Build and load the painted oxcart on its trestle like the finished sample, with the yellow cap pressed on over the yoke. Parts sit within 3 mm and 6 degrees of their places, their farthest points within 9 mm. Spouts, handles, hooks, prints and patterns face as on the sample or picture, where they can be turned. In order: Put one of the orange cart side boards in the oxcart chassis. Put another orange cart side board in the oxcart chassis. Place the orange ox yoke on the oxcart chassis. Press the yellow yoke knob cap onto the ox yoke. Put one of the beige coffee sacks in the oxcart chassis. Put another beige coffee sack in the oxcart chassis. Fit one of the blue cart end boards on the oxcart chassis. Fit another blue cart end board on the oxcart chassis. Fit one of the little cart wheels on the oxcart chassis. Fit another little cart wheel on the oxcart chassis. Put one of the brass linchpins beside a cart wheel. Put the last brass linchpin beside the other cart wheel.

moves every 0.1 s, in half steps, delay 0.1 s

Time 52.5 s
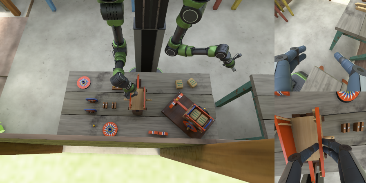C570 R483779344498599486400498503002t500491644i512510646m488510646e463757432 L674767404556576534539512409073t500546645i512455646m488456646e564756434

R502510502502500508500
R500512502500500506500
R500514502500500504500
R500514502
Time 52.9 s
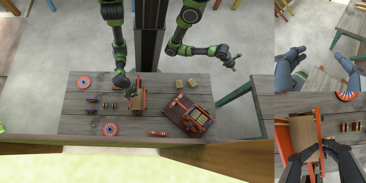C570 R483781344494599487400494504002t500491644i512510646m488509646e463757431 L674767404556576534539512409073t500546645i512455646m488456646e564756434

hold
hold
hold
R498508502
R498512502
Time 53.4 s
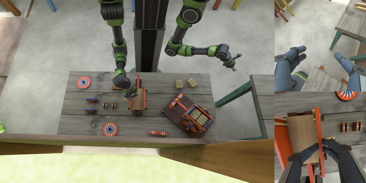C570 R483782344493599487400494504002t500491644i512510646m488509646e463757432 L674767404556576534539512409073t500546645i512455646m488456646e564756434

R498520502
R498526502
R498526502
R498522502
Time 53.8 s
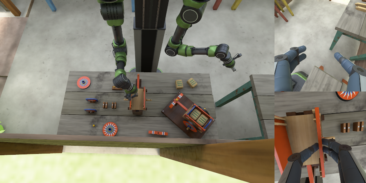C570 R483784344493599487400494504002t500491644i512510646m488509646e463757432 L674767404556576534539512409073t500546645i512455646m488456646e564756434

R498514502
R498508502t500521489i500482492m500482492
R498506502
hold
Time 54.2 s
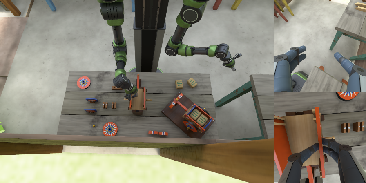C570 R483784344493599486400494504002t500491644i512510646m488510646e463757433 L674767404556576534539512409073t500546645i512455646m488456646e564756434

L498498500
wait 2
Rt500511495i500491496m500490496
R498504502t500499500i500499500m500499500
Rt500498500i500501500m500501500
R498500502t500498500i500502500m500502500
